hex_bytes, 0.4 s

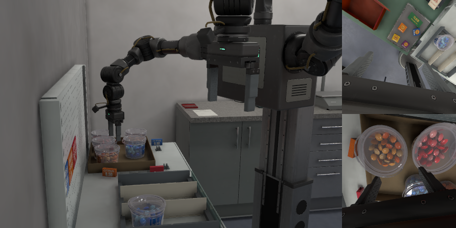R -259 475 1598, 0 100 0, -49 0 87, 84. L 125 140 739, 0 100 0, -51 0 86, 110. Base. Camera 610, 0 22 97, 100 -1 0

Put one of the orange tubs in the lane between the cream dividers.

8B682E78780C80064699D800800800800800800000800800800
